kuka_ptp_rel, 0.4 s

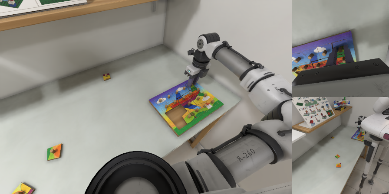R joints 84 99 -91 92 99 -89 -12, 673 -337 32, 0 0 -100, 34 -94 0, 23. Torso joints 480. Base. Camera 245 -14 506, 62 -11 -77, -18 -98 0

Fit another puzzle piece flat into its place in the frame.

PTP_REL {A1 0.47, A2 2.21, A3 1.48, A4 1.44, A5 2.25, A6 -1.10, A7 1.19}
SET_torso({t1 0.9})
